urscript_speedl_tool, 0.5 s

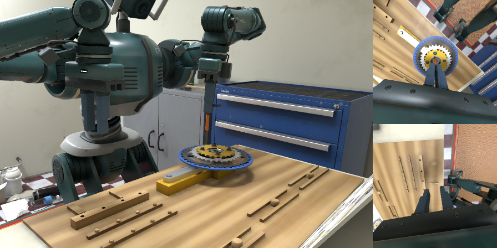R -170 152 598, 0 100 0, -85 0 53, 26. L 61 140 780, -5 100 1, 27 0 96, 4. Base. Camera 321, 1 23 97, 100 -4 0

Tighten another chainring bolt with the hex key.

speedl(in_tool([0.000, 0.000, 0.000, 0.00, 0.00, 0.00]), a=5) # right
rq_move(195) # right
speedl(in_tool([0.012, -0.001, 0.011, 0.00, 0.00, 0.02]), a=5) # left
rq_move(254) # left
set_base([0.000, 0.000, 0.000])
